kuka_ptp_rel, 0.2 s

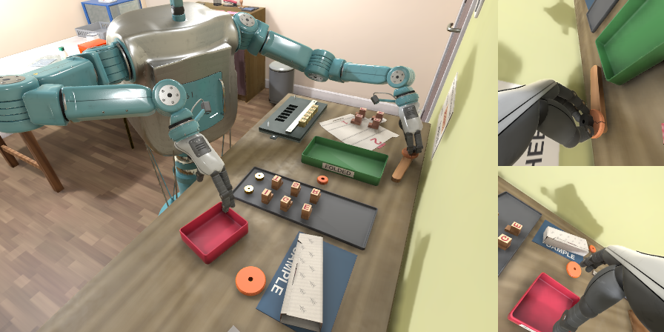R joints 115 52 -103 121 -120 72 -104, 532 -198 155, 0 0 -100, 100 0 0, 96, tips 15 -12 123, 24 105 124, 6 106 125. L joints 66 41 -28 51 67 -62 -61, 685 455 52, 23 25 -94, -73 68 0, 18, tips 15 -31 123, 24 -65 125, 5 -65 125. Torso joints 219. Base. Camera 974 -435 623, -61 48 -63, 63 78 -3

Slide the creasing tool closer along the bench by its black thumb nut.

L: PTP_REL {A1 1.51, A2 0.75, A3 -0.03, A4 1.61, A5 -0.39, A6 -2.28, A7 1.63}
L: GRIP(2.3)
